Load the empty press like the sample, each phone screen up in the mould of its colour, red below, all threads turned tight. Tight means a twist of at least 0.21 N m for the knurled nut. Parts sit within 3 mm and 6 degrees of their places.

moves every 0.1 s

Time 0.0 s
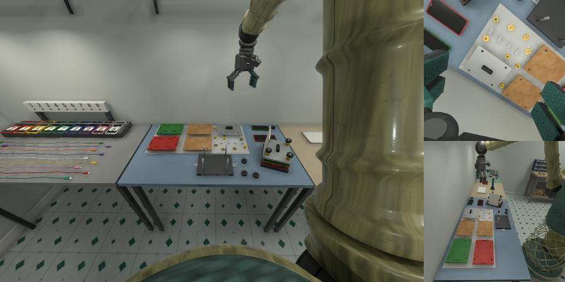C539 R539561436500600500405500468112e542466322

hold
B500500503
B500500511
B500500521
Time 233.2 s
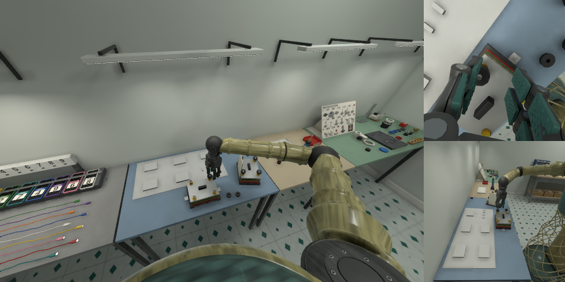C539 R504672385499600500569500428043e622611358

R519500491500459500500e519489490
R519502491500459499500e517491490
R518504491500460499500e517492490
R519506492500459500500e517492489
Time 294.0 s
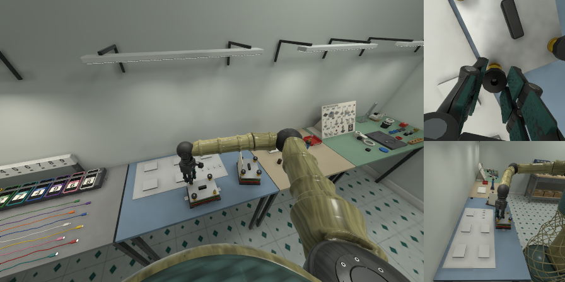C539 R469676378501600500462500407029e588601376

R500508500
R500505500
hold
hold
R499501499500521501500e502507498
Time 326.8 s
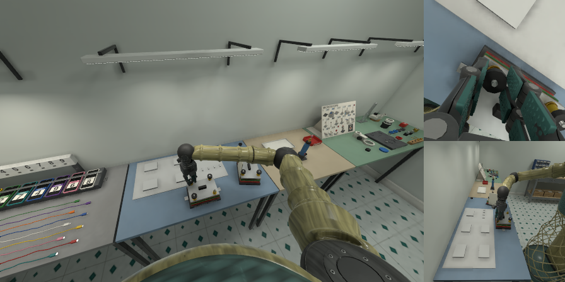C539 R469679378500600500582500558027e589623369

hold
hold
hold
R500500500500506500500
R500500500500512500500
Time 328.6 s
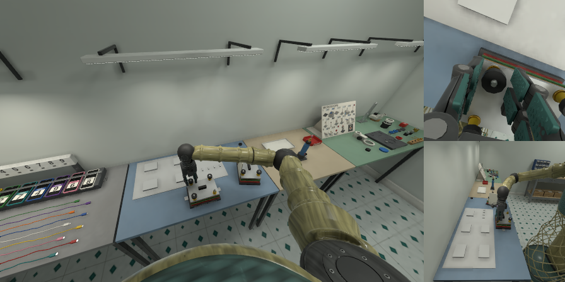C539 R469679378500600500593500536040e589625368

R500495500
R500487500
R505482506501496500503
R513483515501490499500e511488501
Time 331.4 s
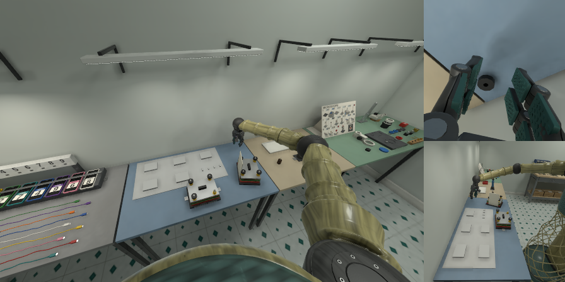C539 R557690481513596525416497554043e610603367

R517504521502486497500
R512503515501490498500
R506501509501494499500
R501500503
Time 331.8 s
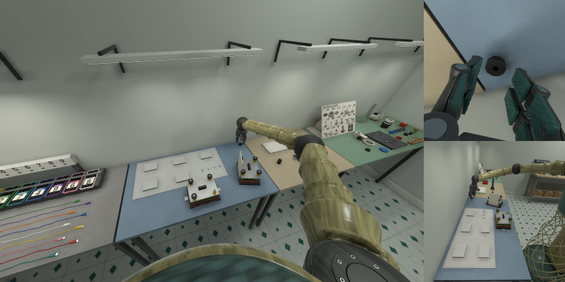C539 R563692488511595528408499539043e608604368

hold
R499499500500500499500
hold
hold
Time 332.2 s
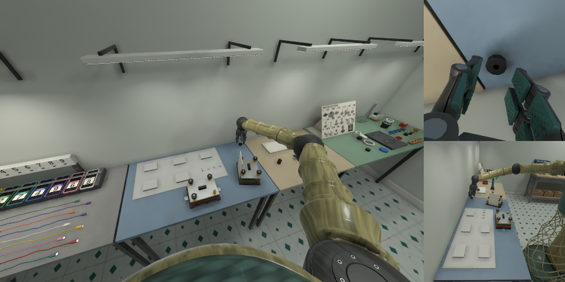C539 R563692488512595528408500539043e607604368

R500505499
R500510498
R500513499
R499512500
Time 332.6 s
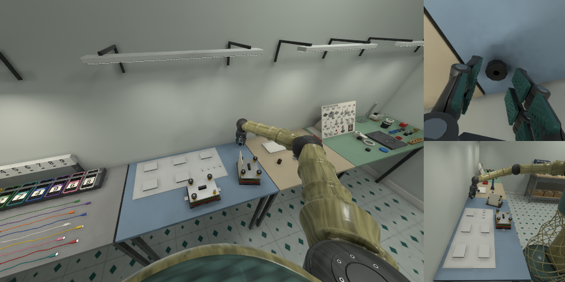C539 R563696488512595528408500539043e606605368

R499510499
R500508499
R500505499
hold
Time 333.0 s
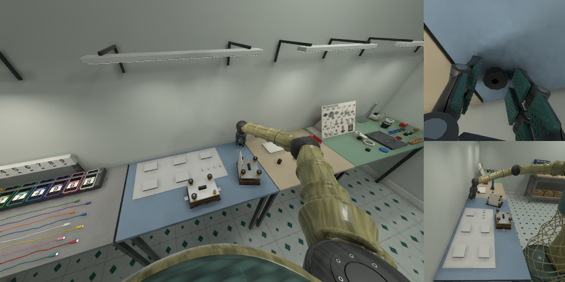C539 R563700488512595528408500539043e605607368

hold
R500499500500500500477
hold
hold
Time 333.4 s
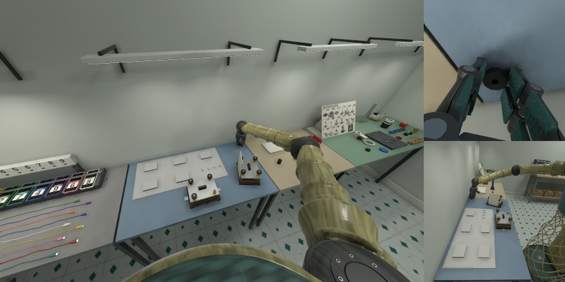C539 R563700488512595528408500539029e605607368

hold
hold
hold
R499491498e505500498
R498481495500499500490
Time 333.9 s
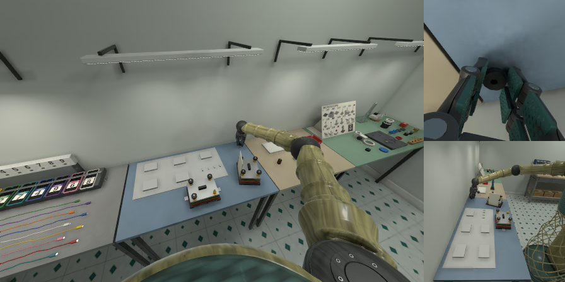C539 R563698488512595528408500539028e606607368

R494474487500496500500
R489470478500492500500
R486468470500489500500
R483466465499487500500
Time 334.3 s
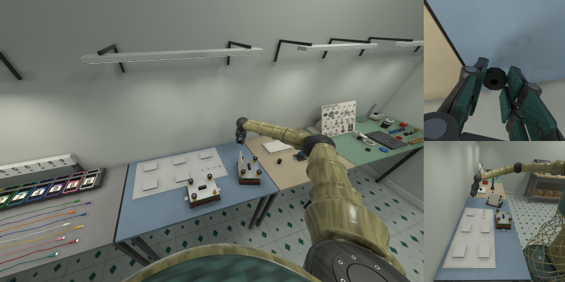C539 R559686479509595530404500528028e617600364

R482465461499486500500e531485483
R481465460499485500500
R481467459499485500500
R480466459499485500500
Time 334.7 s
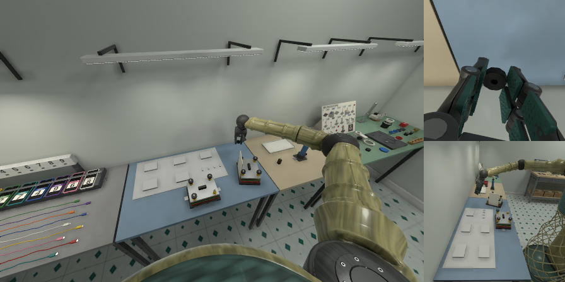C539 R551671462503595532400501507028e630593356

R480467459498485500500
R480468458498485500500e518491486
R480469457499484500500
R479471457499484500500
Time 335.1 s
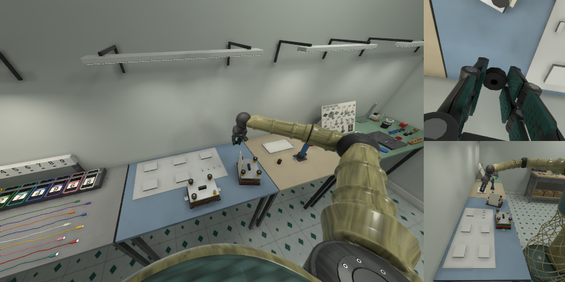C539 R543657443496595531401501483028e639588350

R478479455499483500500
R476489452499482500500
R477501450499482500500e509501491
R477510450499482500500e508504492
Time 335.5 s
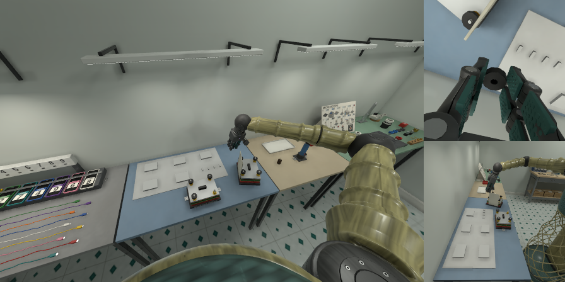C539 R533652423488595529409501459028e644585346

R477514450499482500500e505506494
R476515451498481500500
R476515451498481501500
R476515451499482501500
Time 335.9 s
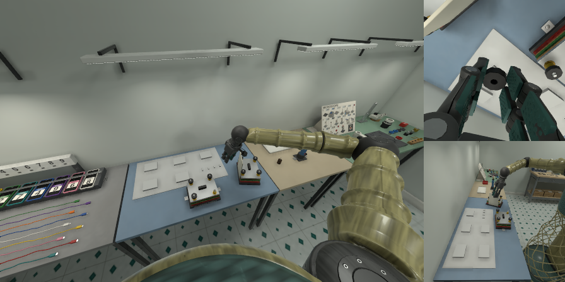C539 R524658401481595523424501435028e646587343

R476516450499482500500
R477516451499482500500e497510502
R477515453499483500500
R479514454499483500500
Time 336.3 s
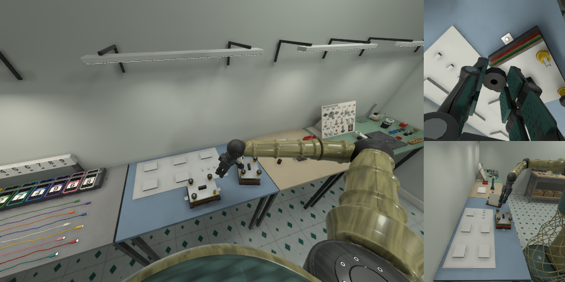C539 R514665379476596517444500417028e644591345

R482512460500485500500
R484510467500488500500
R488507476499491500500
R492505484499494500500e496506503
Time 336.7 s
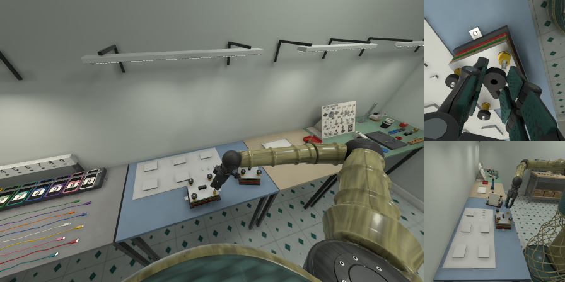C539 R507669364473596512461500408028e641593347

R496502491e500506500
Re500502500
R500500500
hold
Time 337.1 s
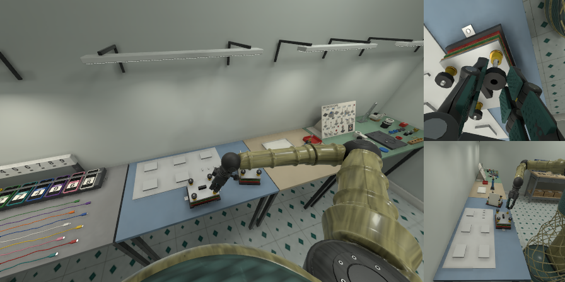C539 R506670362473596511463500407028e640594348

hold
hold
R500504500501500500500
R500508500
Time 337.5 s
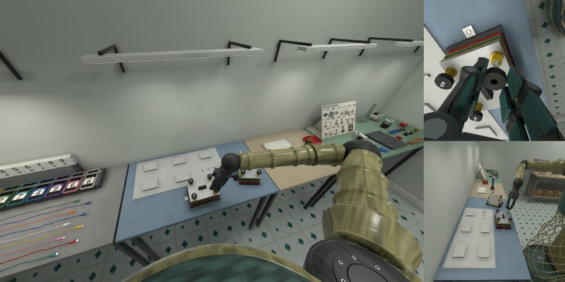C539 R506671362473596511463500407028e640594348

R499511500
R499513500
R500512499
R500508499
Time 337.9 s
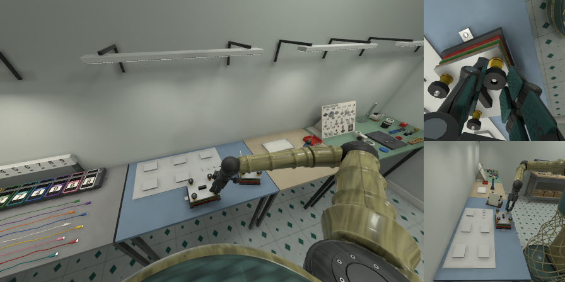C539 R506676362473596511463500407028e640596348

R500504500
R499501499500499500500
hold
hold
R500500500
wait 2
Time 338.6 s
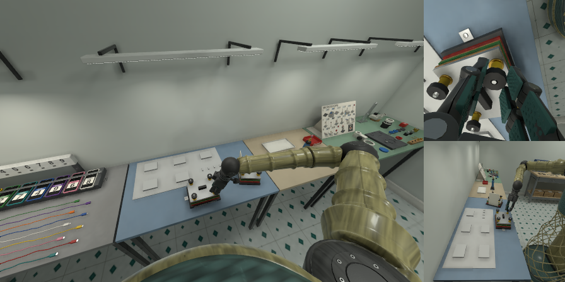C539 R506677362473596512463501407028e640596348

hold
R500500500500500500515
hold
hold
hold
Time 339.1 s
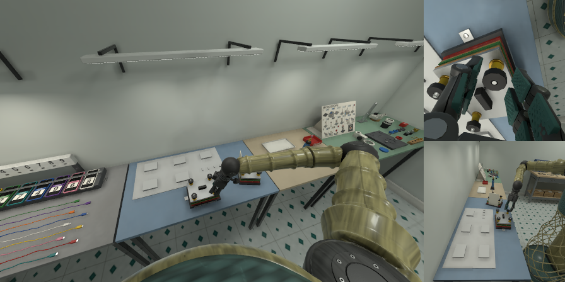C539 R506677362473596512463501407043e640596348

hold
hold
R498500500498500495500
R497501500495500490500
R497501501494500487500
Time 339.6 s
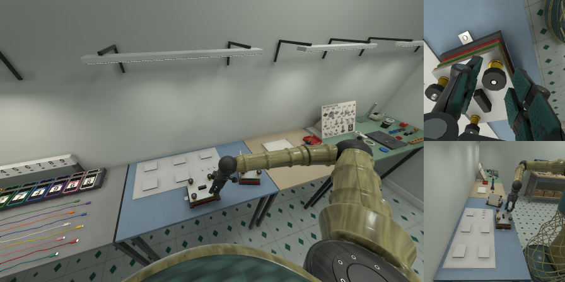C539 R506677363480598508463500407043e635596352

R498501500494500486500
R498500500495500487500
R498500500496500489500
R498500500497501494500
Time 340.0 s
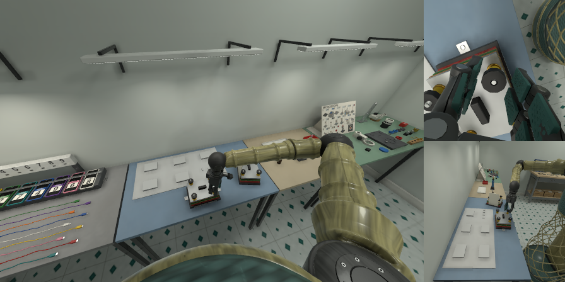C539 R505677363498600501463500407043e624595360

hold
R500500499500500499500
hold
hold
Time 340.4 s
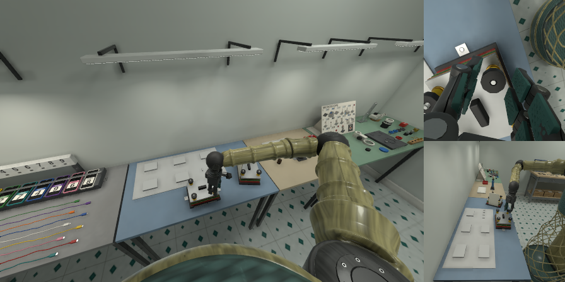C539 R505678363501600500463500407043e623595361

hold
R500499500
R501499500
hold
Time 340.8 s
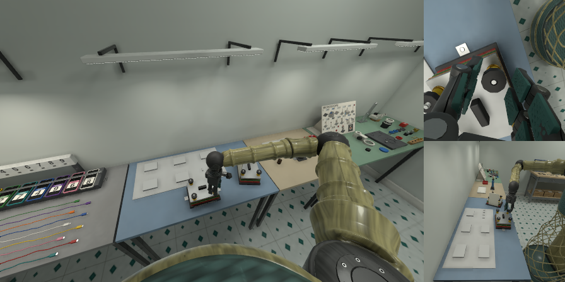C539 R505677363501600500463500407043e623595361

R500500500
hold
hold
hold
R500500500500500500479
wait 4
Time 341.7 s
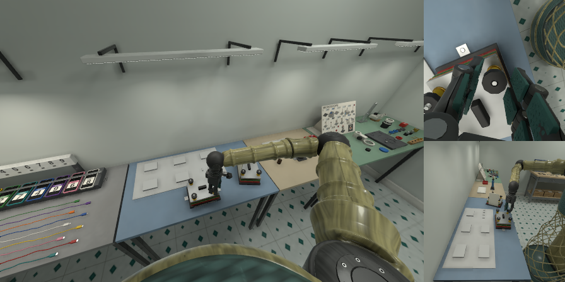C539 R506678363500600500463500407031e623595361

hold
hold
hold
R500501500500500500492e501503499
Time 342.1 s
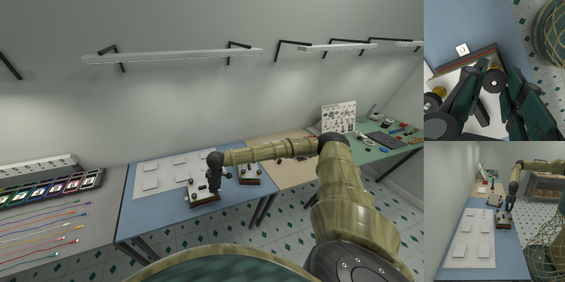C539 R505678363500600500463500407028e623595361

Re501503499
hold
hold
R500501500500521500500
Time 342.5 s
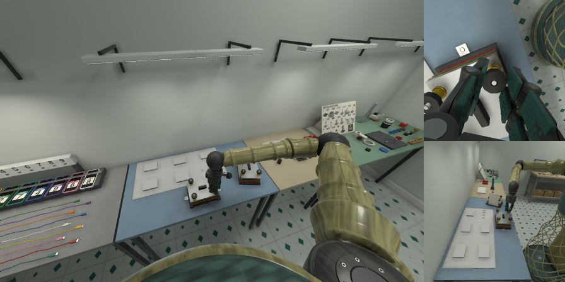C539 R505677363500600500459500409027e623596361

R500501500500542500500e502509497
R500501500500549500500
R500501500500550500500e501510497
R500501500500551500500
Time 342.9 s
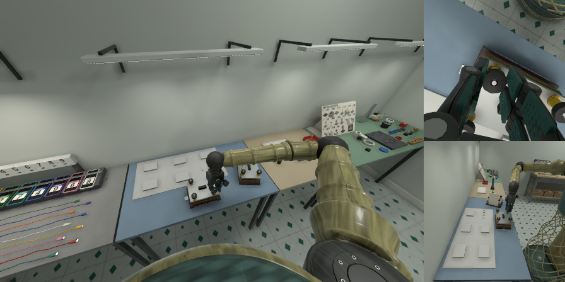C539 R505678363500600500408500461027e624599360

R500501500500550500500e502508497
R500501500500550500500
R500501500500549500500e502509497
R501501500500549500500
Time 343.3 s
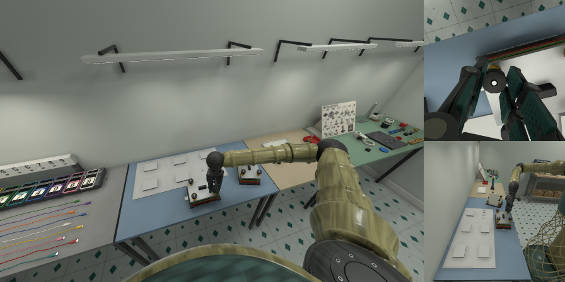C539 R505678363500600500406500535027e624602359

R501501500500550500500e502510496
R501501500500550500500
R501501500500551500500e500508497
R501501500500552500500
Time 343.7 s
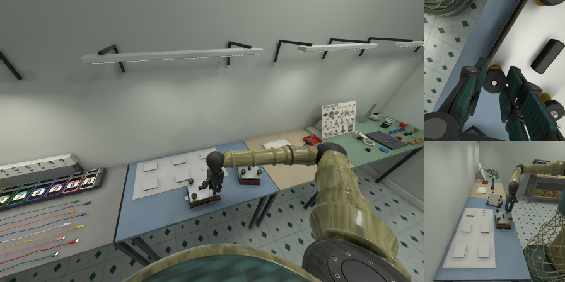C539 R505678363500600500457500590027e625606357

R501501500500553500500e501510496
R501501500500553500500
R501501500500553500500e501510496
R501501500500553500500
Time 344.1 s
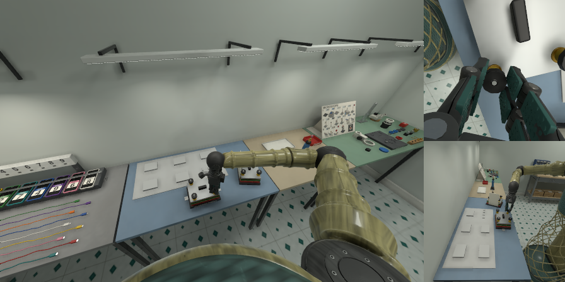C539 R505678363500600500535500594027e625610356

R501500500500553500500e500510496
R501500500500553500500
R501500500500552500500e500510496
R501500500500552500500e500513495
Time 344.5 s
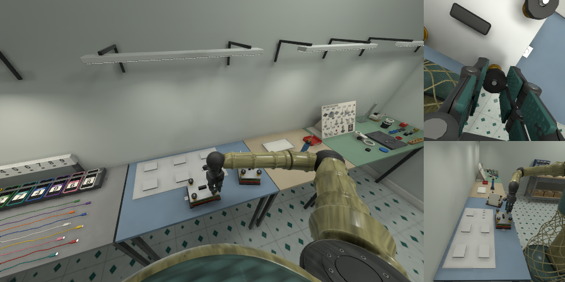C539 R505678363500600500592500540027e626614354

R501500500500552500500
R501500500500552500500e500510496
R501500500500553500500
R501500500500553500500e501511495
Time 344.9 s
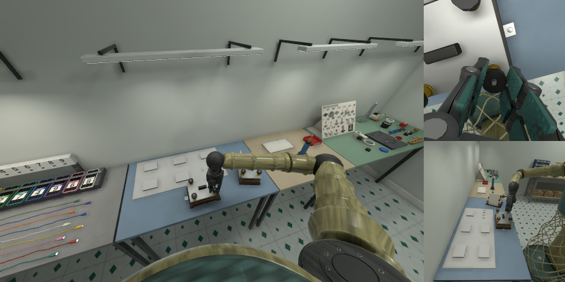C539 R505678363501600500593499463027e625618353

R501500500500552500500
R501500500500552500500e501511494
R501500500500546500500
R501500500500526500500
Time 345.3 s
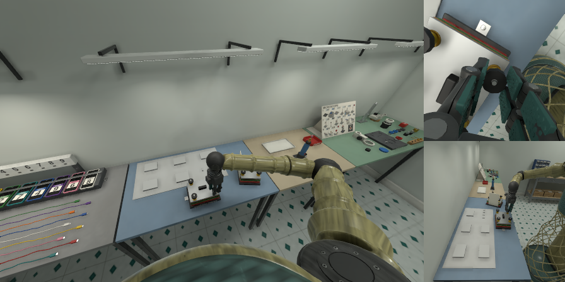C539 R505678363500600500547499412027e625623351

R501500500500509500500
hold
hold
R501501500501500500511
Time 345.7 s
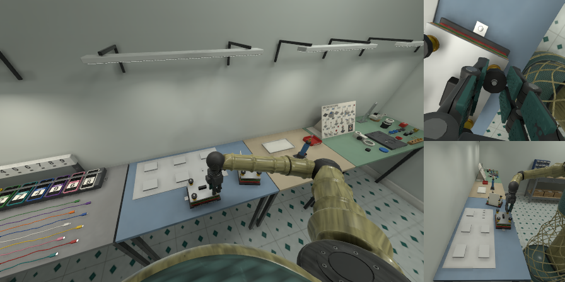C539 R505678363500600500544500410028e625624351

R501501500500496500500
R500500500500478500500e501497501
R499499500500458500500
R499500499500450500500e500491504
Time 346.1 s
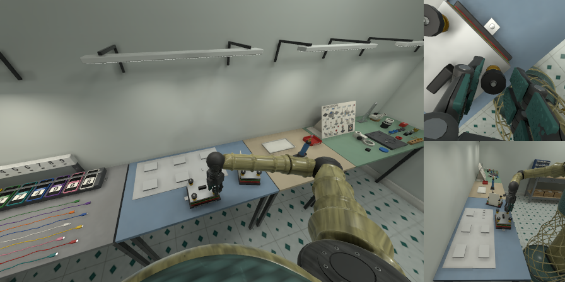C539 R505678363500600500578500437038e625621351

R500500500500449500500
R500500500500448500500e500490504
R500499500500448500500
R500500499500448500500e500491503
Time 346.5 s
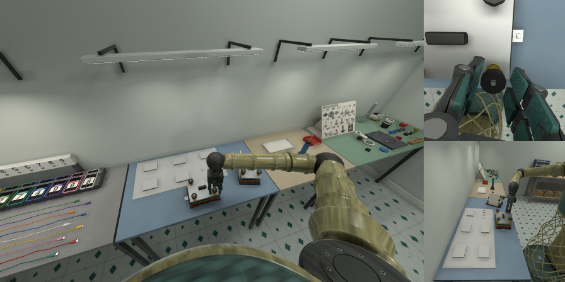C539 R506678363500600500599500512038e625617353

R499499500500448500500
R499500500500448500500e499491504
R500499500500448500500
R500499499500449500500e500491503
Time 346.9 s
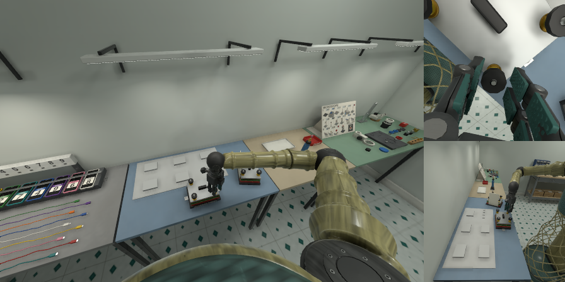C539 R506678363500600500561500580038e626612355

R499499500500449500500
R499500500500448500500e499492503
R499500500500448500500
R500500499500449499500e499491504
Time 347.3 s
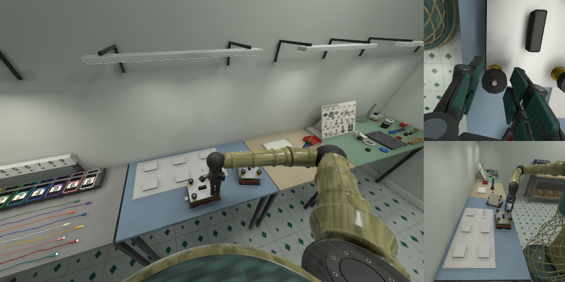C539 R505678363500600500486500599038e625608356

R500499500500448499500e499494503
R499500500500448500500
R499499500500450500500e500491503
R500499499500451500500
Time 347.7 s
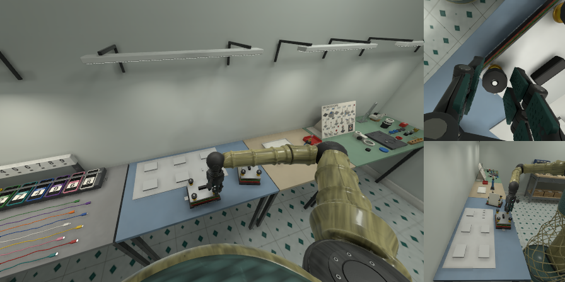C539 R505678363500600500420500560038e625605358

R500500500500450500500e499493502
R500500500500450500500
R499500500500451500500e498492503
R499499500500451499500
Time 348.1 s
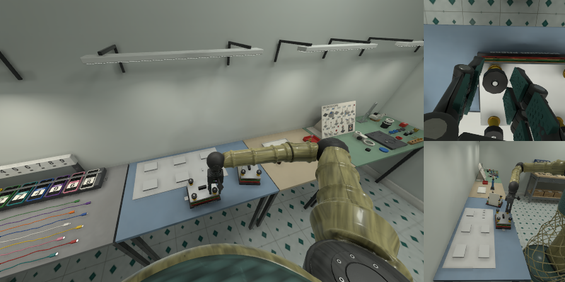C539 R505678363500600500401500488038e624601359

R500499499500451499500e498493503
R500499500500451500500
R500500500500451500500e499493502
R500500500500451500500
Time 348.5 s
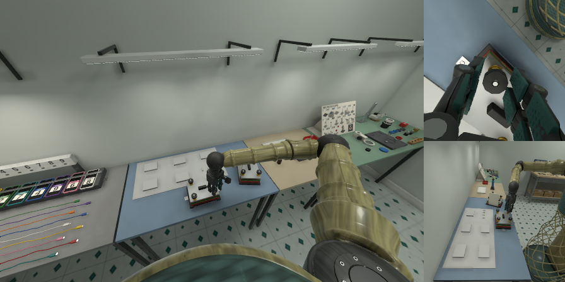C539 R505678363500600500436500423038e624597360

R499500499500463500484e499497501
R499499500500500500500
R500500499500535500500
R500500500500549500500e501507498
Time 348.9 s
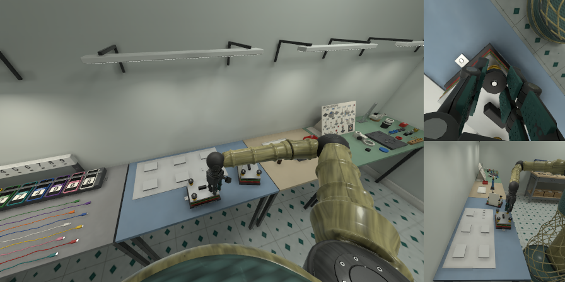C539 R505678363500600500426500432027e624597360

R500500500500551500500
R500500500500549500492e502509497
R500500500500549500500
R500500500500550500500e501509497
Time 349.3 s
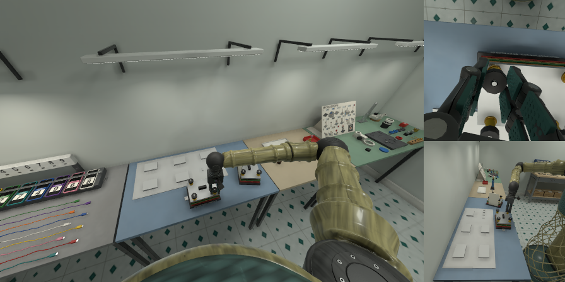C539 R505678363500600500400500502027e624601359

R500500500500550500500
R500500500500549500500e501509497
R501500500500550500500
R501500500500550500500e503509496
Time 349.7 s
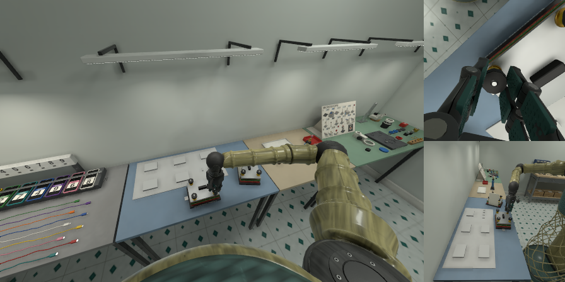C539 R505678363500600500429501570027e625604358

R501500500500550500500
R501500500500552500500e502509496
R501500500500552500500
R501499500500552500500e502509496
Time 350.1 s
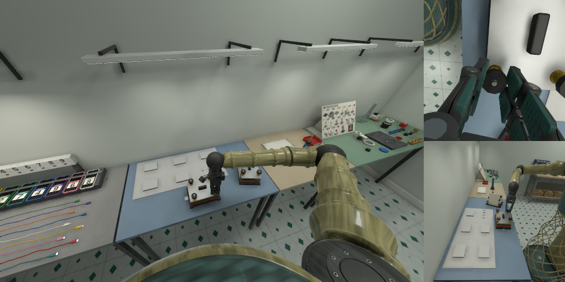C539 R505678363500600499500501600027e625608357

R501499500500552500500
R501499500501552500500e501510496
R501499500501552500500
R501499500500552500500e501509496
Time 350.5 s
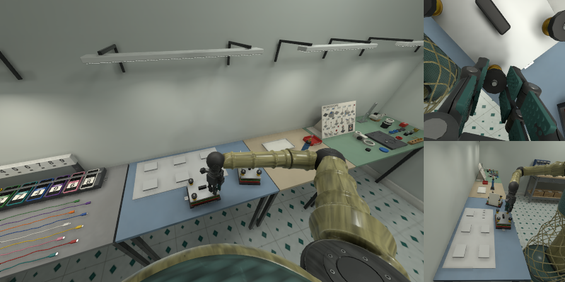C539 R505678363500600500572500570027e625612355

R501499500500552500500
R501499500500552500500e500509496
R501499500500552500500e500512495
R501499500500551500500
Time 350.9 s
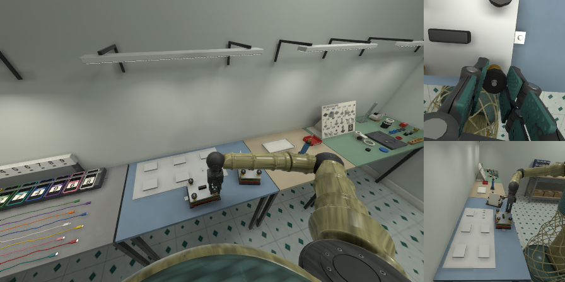C539 R505678363500600500600500497027e625617353

R501499500500552500500e499509496
R501499500500552500500
R501499500500553500500e500511495
R501499500500552500500
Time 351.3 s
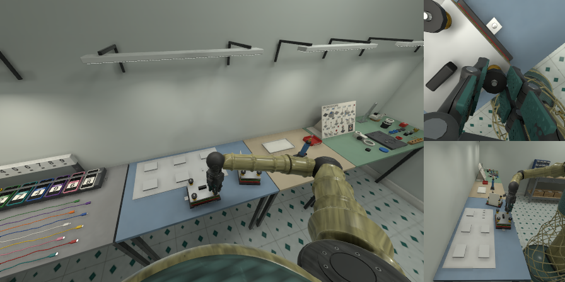C539 R505678363500600500567500426027e625621351

R501499500500541500500e500508496
R501499500500521500500
hold
hold
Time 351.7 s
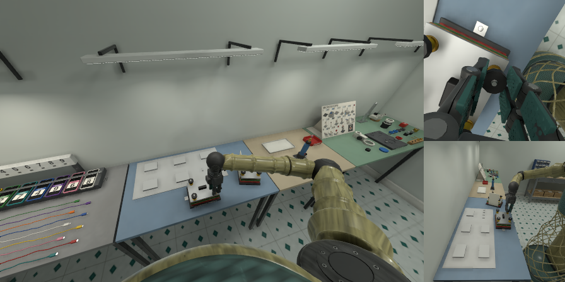C539 R505678363500600500544500410027e625624351

R501499500500500500511
R501500500500496500500
R501500500500477500500e501496501
R500500500500458500500
